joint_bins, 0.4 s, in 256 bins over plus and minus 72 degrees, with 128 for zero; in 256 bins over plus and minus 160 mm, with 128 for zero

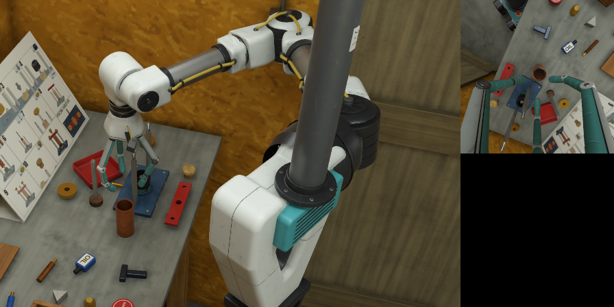R joints 81 44 -93 120 79 -85 49, 496 -127 980, 0 0 -100, 88 48 0, 58, tips 0 -36 199, 31 18 200, -30 18 200. Torso joints 468. Base. Camera -365 636 2078, 45 -60 -66, -76 -65 8

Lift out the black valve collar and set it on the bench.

134 135 133 121 137 123 114 85 128 128 128 128 128 128 128 128 128 128 128 128 128
